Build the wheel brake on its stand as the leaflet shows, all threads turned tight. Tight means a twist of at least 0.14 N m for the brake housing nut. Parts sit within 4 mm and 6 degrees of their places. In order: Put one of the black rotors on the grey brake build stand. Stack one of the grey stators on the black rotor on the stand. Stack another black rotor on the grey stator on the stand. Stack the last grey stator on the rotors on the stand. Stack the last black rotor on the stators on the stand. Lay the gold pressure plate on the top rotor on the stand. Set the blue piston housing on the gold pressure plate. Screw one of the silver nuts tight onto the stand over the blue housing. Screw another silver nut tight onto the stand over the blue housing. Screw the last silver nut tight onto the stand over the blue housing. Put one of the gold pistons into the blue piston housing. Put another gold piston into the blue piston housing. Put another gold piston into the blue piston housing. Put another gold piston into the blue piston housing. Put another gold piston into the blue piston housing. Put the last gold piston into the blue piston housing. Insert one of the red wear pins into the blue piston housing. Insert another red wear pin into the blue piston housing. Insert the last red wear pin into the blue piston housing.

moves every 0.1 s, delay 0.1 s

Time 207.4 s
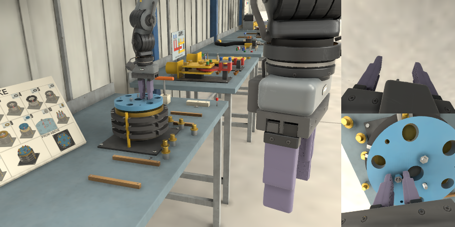C519 R470592557500600500406500533022e496450562 L533555329500600500554500584064e601463349

R500500500500500500487
hold
hold
hold
hold
hold
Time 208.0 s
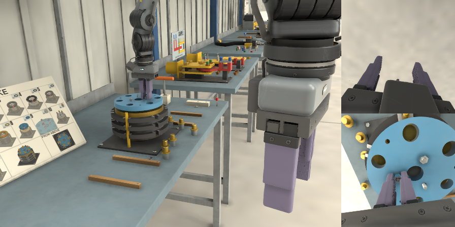C519 R470591557500600500405500533014e496450562 L533555329500600500554500584064e601463349

hold
R500500500500500500494
R500500500500511500500
R500500500500532500500
R500500500499546500500e508505508
R500500500499551500500
R500500500500552500500e511505510
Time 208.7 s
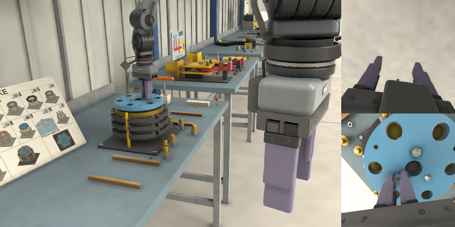C519 R470591557500600500427500568014e498451564 L533555329500600500554500584064e601462349

R500500500500552500500
R499500500500552500500
R499500501500552500500e510508509
R499500501500552500500
R499500501500553500500
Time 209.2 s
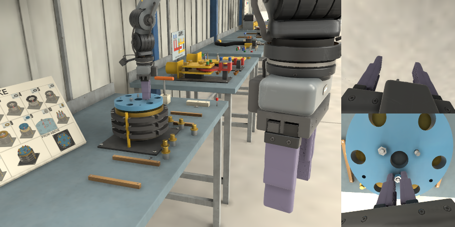C519 R470591557500600500518500598014e503455568 L533555329500600500554500584064e601463349

R499500501500553500500e511510509
R500500501500552501500
R500501502500552501500e514511510
R500501502500552500500
R500501502500552500500
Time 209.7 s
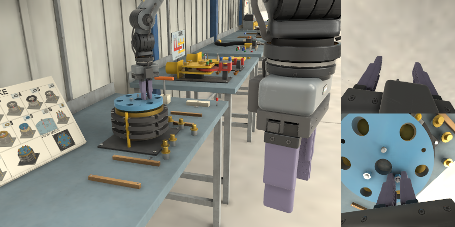C519 R470591556500600500596500527014e511461574 L533555329500600500554500584064e601462349

R500501502500552500500e511513507
R501501502500552500500
R501501502500553500500e512514507
R501501502500553499500
R501501502500552499500e512516506
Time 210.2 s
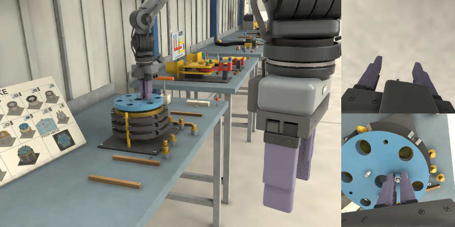C519 R470592556499600500581500441014e516466577 L533555329500600500554500584064e601462349

R502501502500552499500
R502501501500552500500
R502501501500552499500e510515504
R502501501500552499500
R502501501500552500500e511518503
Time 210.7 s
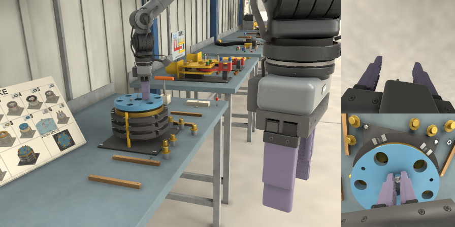C519 R470592557500600500493500400014e523475579 L533555329500600500554500584064e601463349

R502501501500552500500
R502501500500542500500
R502501500500521500500
hold
hold
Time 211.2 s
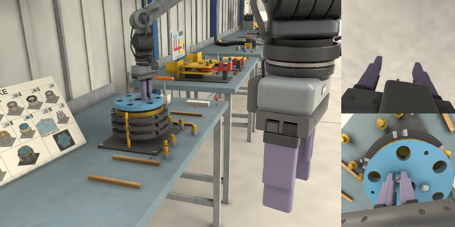C519 R470592557499600500424500434014e527482580 L533555329500600500554500584064e601463349

R502501500500500499510
R502501500500500499508
hold
hold
R499500500500497500500
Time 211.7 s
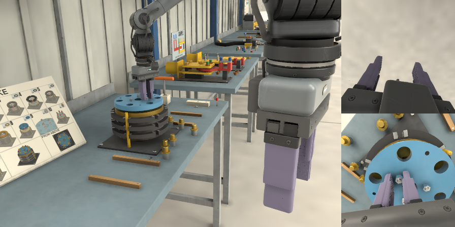C519 R471592557500600500424500435022e527482580 L533555329500600500554500584064e601463349

R499499500500479500500e499496500
R500499500500459500500
R500500500500450500500
R499500500500448500500
R500500500500448500500e491485497
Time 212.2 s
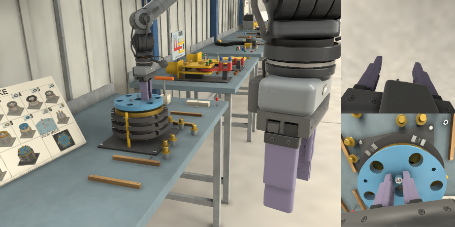C519 R470592557500600500476500403022e524477580 L533555329500600500554500584064e601462349

R500500500500448500500
R500500500500448500500
R499499500500447500500e489486495
R500500500500448500500
R500500500500448500500
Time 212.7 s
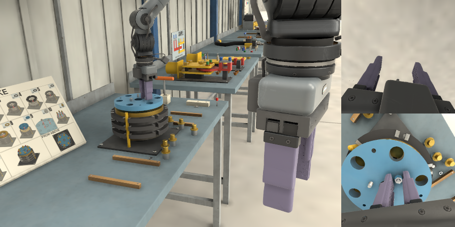C519 R470592557500600500569500428022e518469578 L533555329500600500554500584064e601463349

R500500500500448500500e489489494
R500500500500448500500
R500500500500448500500
R499500500500448500500e488490492
R500500500500448500500
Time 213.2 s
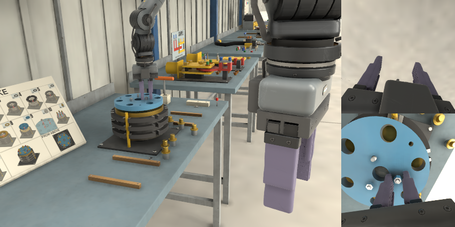C519 R470592557500600500598500520022e511461574 L533555329500600500554500584064e601462349

R501500500500448500500e489492492
R500500500500448500500
R500500500500448500500
R500499500500448500500e490494492
R500500499500448500500
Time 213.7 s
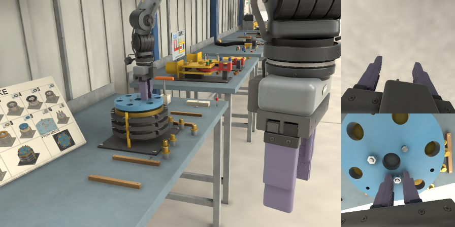C519 R470592557500600500526500597022e503455569 L533555329500600500554500584064e601462349

R500500500500448500500
R500500500500448500500e491494492
R500500500500448500500
R500500500500447500500
R500500500500448500500e492495492
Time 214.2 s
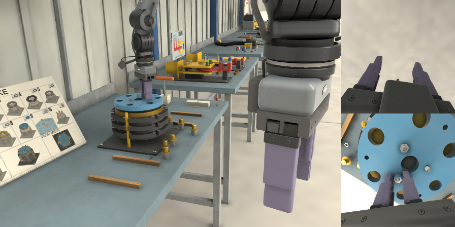C519 R470592557500600500440500580022e499452565 L533555329500600500554500584064e601462349

R500500500500450500500
R500500500500468500500
R500500500500489500500
hold
R500500500500500500478
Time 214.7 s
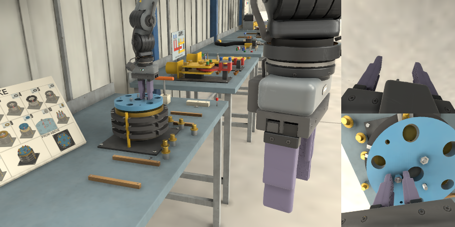C519 R470592557500600500406500533022e495450561 L533555329500600500554500584064e601462349

hold
hold
hold
hold
hold
R500500501500503500500
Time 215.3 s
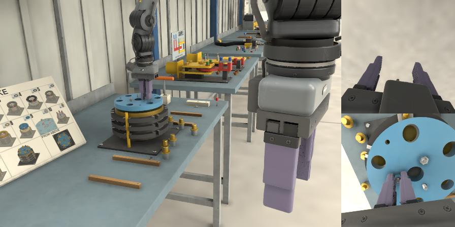C519 R470592557500600500406500533014e495450561 L533555329500600500554500584064e601462349

R500500501500521500500
R500500501500542500500e509504509
R500500501500552500500
R500500501500554500500
R500500501500554500500e511506510
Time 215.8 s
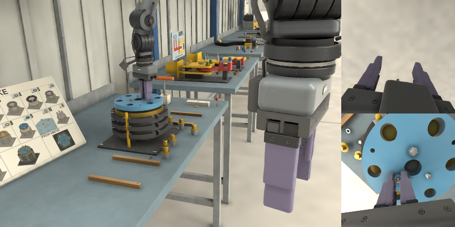C519 R470592557500600500436500577014e498452564 L533555329500600500554500584064e601462349

R500500501500554500500
R500500501500555500500
R500500501500555500500e512508510
R500500501500554500500
R500500501500554501500
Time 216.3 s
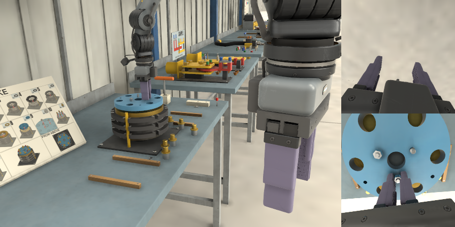C519 R470592557500600500535500594014e504456569 L533555329500600500554500584064e601462349

R500500501500554501500e512510509
R500500501500554500500
R500500501500554500500e513512509
R500500501500554500500
R501500501500555500500
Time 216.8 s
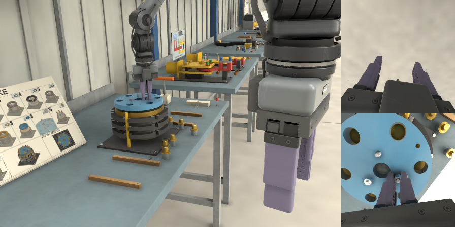C519 R470592557500600500600500507014e512463574 L533555329500600500554500584064e601463349

R501500501500554500500e513513508
R501500501500554500500
R501500501500555500500
R501500501500554500500e515517507
R501500501500554500500
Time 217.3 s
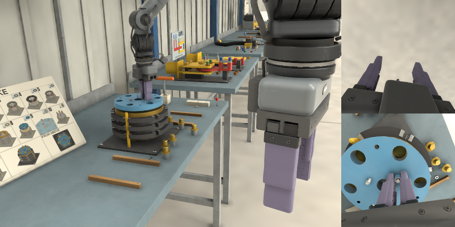C519 R470592557500600500555500417014e519470578 L533555329500600500554500584064e601463349

R501500501500554500500
R501500501501552500500
R501500501501533500500
R501500501500512500500
hold
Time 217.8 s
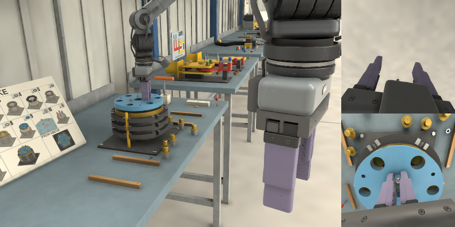C519 R470592557500600500479500402014e523476579 L533555329500600500554500584064e601463349

hold
R501500501500513500500e504507501
R501500501500524500500
R500500501500517500500
hold
